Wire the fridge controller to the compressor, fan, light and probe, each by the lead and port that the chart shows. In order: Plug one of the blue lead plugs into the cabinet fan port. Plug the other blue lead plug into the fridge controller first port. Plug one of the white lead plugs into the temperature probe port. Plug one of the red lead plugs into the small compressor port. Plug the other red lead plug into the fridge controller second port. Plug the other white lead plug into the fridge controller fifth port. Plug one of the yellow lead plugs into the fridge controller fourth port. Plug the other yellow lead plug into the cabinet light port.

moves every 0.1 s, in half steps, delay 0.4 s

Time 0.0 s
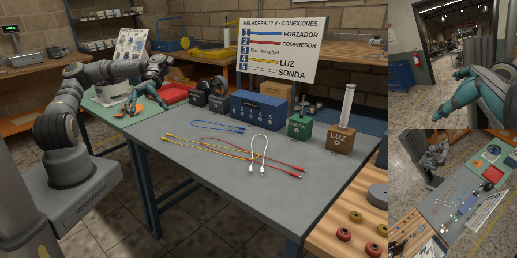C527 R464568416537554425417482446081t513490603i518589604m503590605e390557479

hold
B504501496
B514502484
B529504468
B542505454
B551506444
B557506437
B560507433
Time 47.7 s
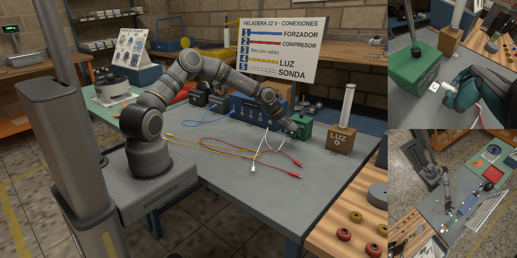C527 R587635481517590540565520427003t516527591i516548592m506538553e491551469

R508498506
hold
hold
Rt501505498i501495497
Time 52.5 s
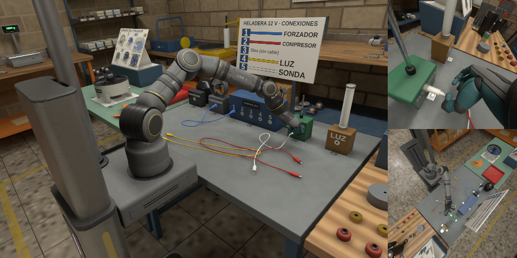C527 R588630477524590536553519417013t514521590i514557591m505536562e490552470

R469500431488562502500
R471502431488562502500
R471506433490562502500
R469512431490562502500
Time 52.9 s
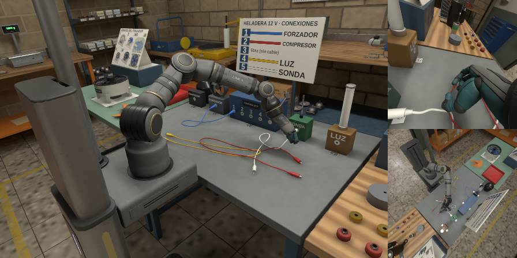C527 R582630463534592519517514402012t514522590i514557591m505536562e486556475

R467518429490562502500
R469526429490560502500
R472528435490556502500
R478526449492546502500
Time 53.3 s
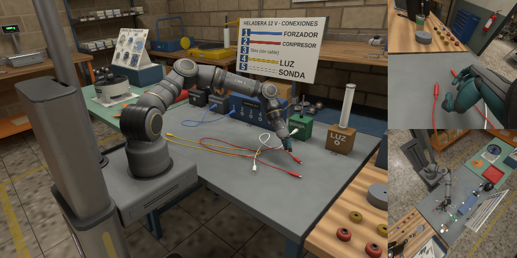C527 R576631450537593499478508403012t514522590i514557591m505536562e487561476

R485520463494534502500
R491512480498520502500
R496506490
hold
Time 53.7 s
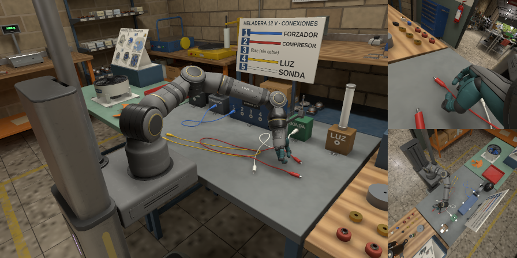C527 R571635438534592482447503415012t514522590i514557591m505536562e493567475

hold
hold
hold
hold
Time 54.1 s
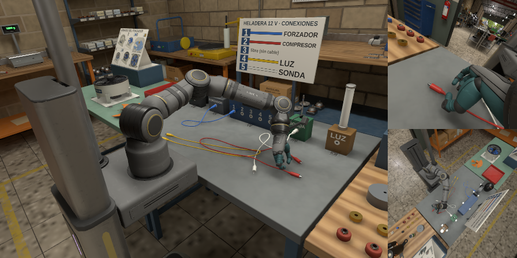C527 R569638432529592474434500425012t514522590i514557591m505536562e496571472

R512512490498500500500
R523524481
R525530479
R519526483
R510522490500498498500
R506520494
hold
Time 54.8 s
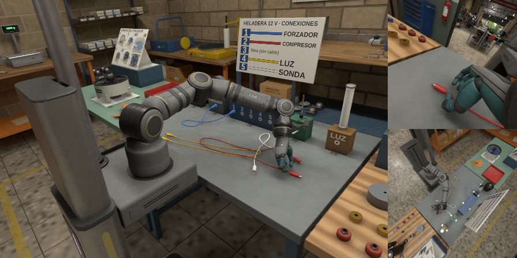C527 R571640430529592473434499425012t514522590i514557591m505536562e499573471

R502506498
hold
hold
hold
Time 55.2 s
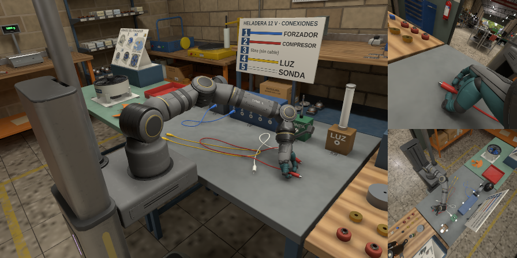C527 R573645429530592474434500425012t514522590i514557591m505536562e501576469

Rt500504501i500496501
hold
Ri500495500
R500502500t500503500i500495500
Ri501495500
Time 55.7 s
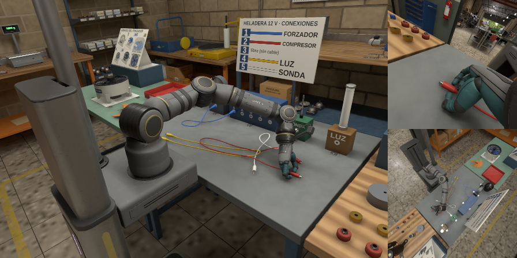C527 R573645429530592474434500425012t514522590i514557591m505536562e501576469

Ri501495500
Rt500502500
Rt500501499i500498498
Rt501504497i501495496m501500498
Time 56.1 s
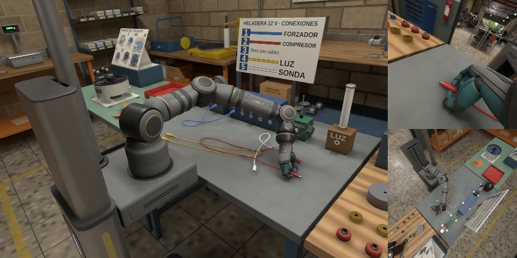C527 R573645429530592474434500425005t515526590i515552592m505536562e501576469

Rt501507496i502492495m501500497
R500492500t500506497i501494497
R498478502t500504499i500496499m500500497
R495468514500494500500t500502500i499497500m500500497
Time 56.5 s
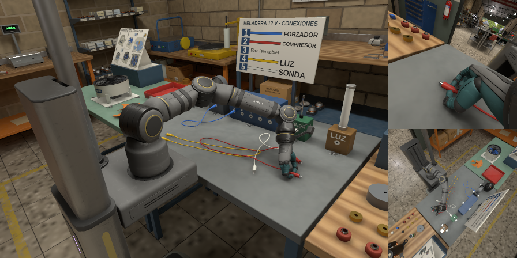C527 R573645429530592474434500425003t515527590i515549591m505536562e501576469

R487466530502486500500
R478466553504474500500m500500497
R467462575506464502500t501504499i501495498
R460462591506456502500
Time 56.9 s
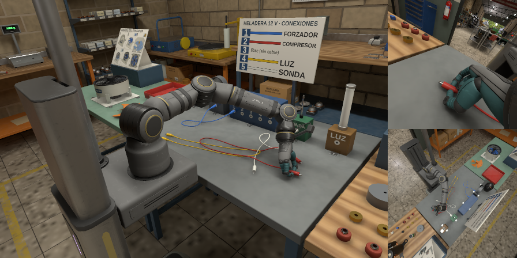C527 R573643429530592474435500424002t515528589i516548591m506536558e501575469

R458466598508454502500t501506498i501494497m500501499
R456474602508454502500i501494497m500501499
R456482604508450502500t500508497i501493496m500501499
R456488606508448500500i502492496m500501499
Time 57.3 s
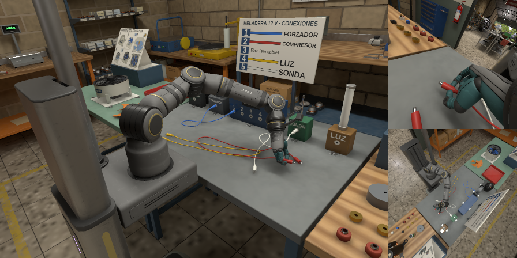C527 R569636440534592482449502414003t515527590i515548592m506536555e492568475

R456494606508448500500t501509496i502491495m500501499e422472511
R456496606508450502500e430476505
R456498606508450502500t502509496
R458498606508448502500
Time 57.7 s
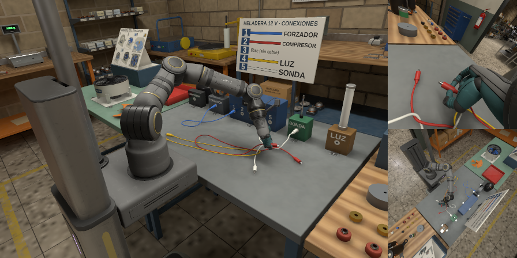C527 R560632460536593498478506403002t515528590i515548592m506537554e476559481

R458498606510446500500t501506498i500494497
R458498606510448500500t501504499i500496498
R458494606508452500500
R458490604508456502500
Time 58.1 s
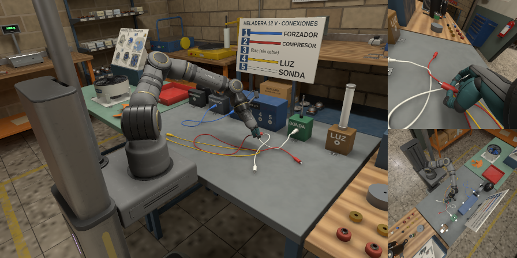C527 R552631480533593514511511401002t515528590i516548592m506538553e463554482

R460488601508458502500
R467488587508462502500
R473490569506468500500
R482492543504478500500
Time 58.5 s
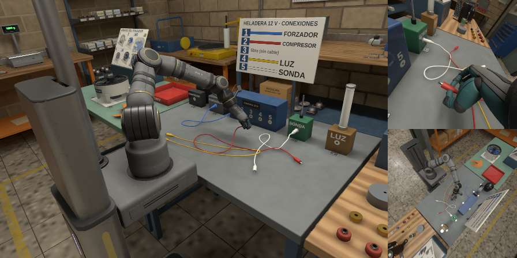C527 R543630501526592529542516411003t515527591i516548592m506538553e454550481

R491496522
hold
hold
hold
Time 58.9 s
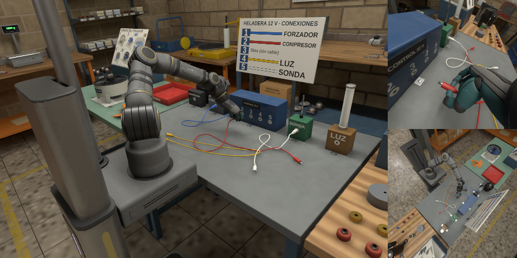C527 R537629515518591537560520422003t515527591i516548592m506538553e451548479

hold
hold
R504498496
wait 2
R502500498
hold
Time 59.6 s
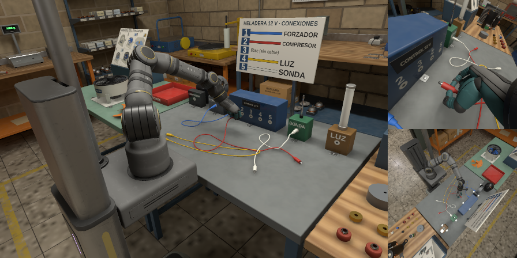C527 R536628518516591539564520426003t515527591i516548592m506538553e451547479

hold
B500502500
B500509500
B500519500
B500529500
B500539500
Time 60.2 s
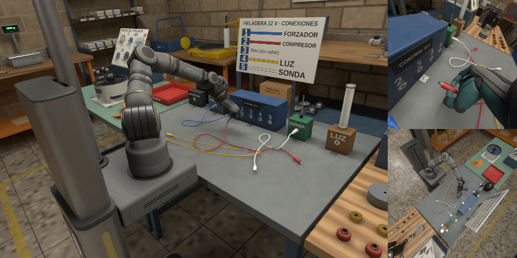C527 R536628518516591539563520425003t515527591i516548592m506538553e451547479

B500547500
B500554501
B500560501
B500565500
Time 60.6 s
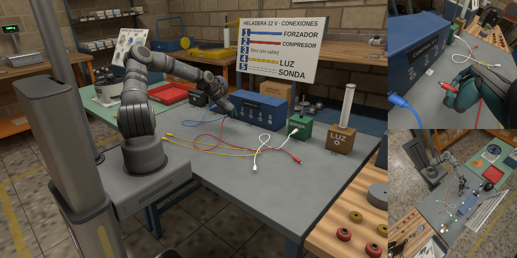C527 R530628525516591539563521426003t515527591i516548592m506538553e446547484

B500567500
B500568500
B500569500
B500567500
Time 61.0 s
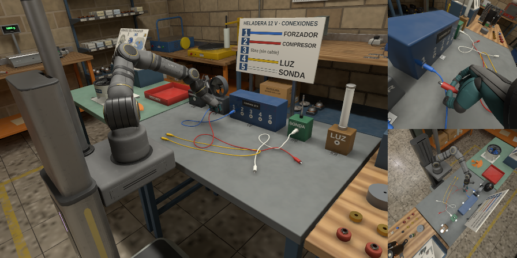C527 R516628540516591539564521426003t515527591i516548592m506538553e431547501

B500563501
B500558501
B500553500
B500545500
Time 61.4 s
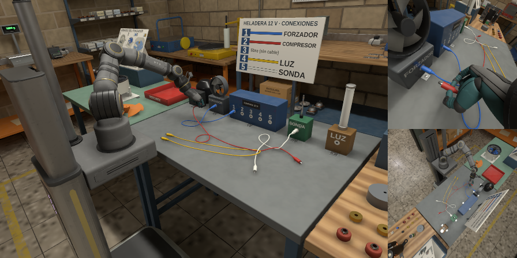C527 R493628564516591539564520426003t515527591i516548592m506538553e411547522

B500536500
B500527500
B500517500
B500507500
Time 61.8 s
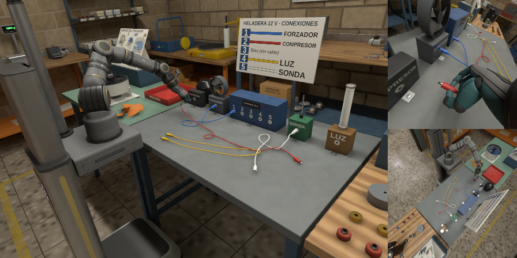C527 R476628582516591539564520426003t515527591i516548592m506538553e393547541

hold
hold
hold
hold
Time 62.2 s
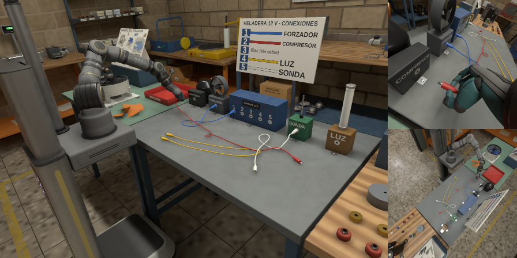C527 R469628590516591538564520426003t515527591i516548592m506538553e385547550

hold
hold
hold
hold
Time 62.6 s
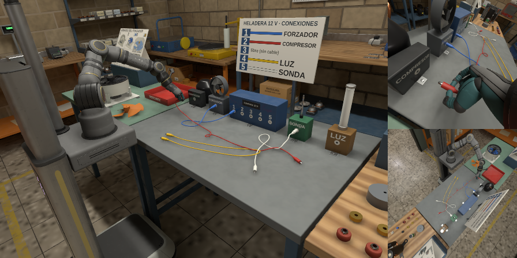C527 R470628590516591539564520426003t515527591i516548592m506538553e385547550

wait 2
R514506509
R527514519
R539524528
R543530532
R537528528502500500500t501505498
R527522519t502506498i501494497
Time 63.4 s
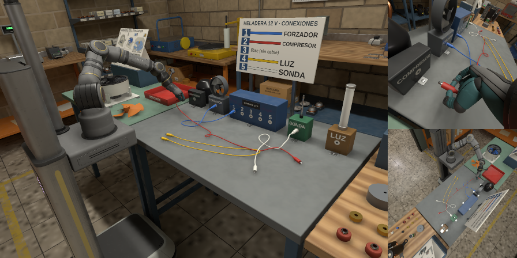C527 R470628590516591539564520426003t515527591i516548592m506538553e385548551

R516512511t502507497i501493496
R510504504t501504498i500495497
hold
Ri501496498
